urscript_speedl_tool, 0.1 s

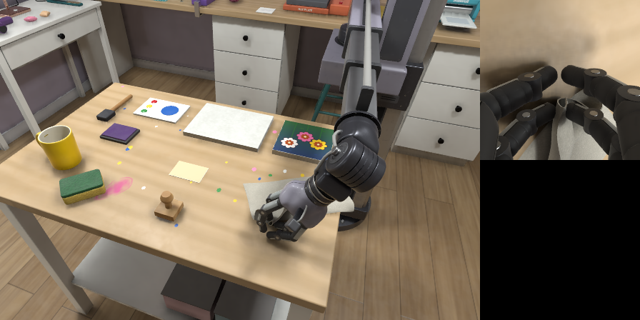R 75 556 420, -48 86 15, -74 -49 45, 2, tips 18 -9 146, 18 9 146, -18 11 146, -18 -11 146. Camera 1340, 1 66 75, 100 -1 0

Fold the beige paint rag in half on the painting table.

speedl(in_tool([0.000, 0.000, 0.000, 0.00, 0.00, 0.00]), a=5)
rq_move(255)
set_thumb([0.000, 0.000, 0.000])
set_index([0.000, -0.017, -0.001])
set_middle([0.000, 0.000, 0.000])
set_ring([0.000, 0.000, 0.000])
